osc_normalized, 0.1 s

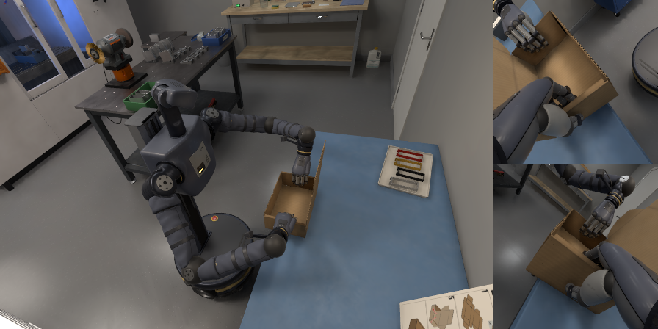R 517 -127 862, 0 37 -93, -2 93 37, 15, tips 16 34 124, 21 64 125, 4 65 125, -13 66 121, -27 70 110. L 524 140 870, 1 15 -99, 8 99 15, 4, tips 15 -45 123, 21 -64 124, 4 -64 123, -13 -63 121, -27 -66 109. Base. Camera 691 -714 1783, -33 66 -67, 93 34 -12

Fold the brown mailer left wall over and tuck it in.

[0.002, 0.003, 0.013, 0.100, 0.002, -0.001, 0.96, -0.003, 0.007, -0.002, 0.000, -0.007, -0.008, 0.000, 0.000, 0.000, 0.000, 0.000, 0.000, 0.000, 0.000, 0.000, 0.000, 0.000, 0.000, 0.000, 0.000, 0.000, 1.00, 0.000, 0.000, 0.000, 0.000, 0.000, 0.000, 0.000, 0.000, 0.000, 0.000, 0.000, 0.000, 0.000, 0.000, 0.000, 0.000, 0.000, 0.000]
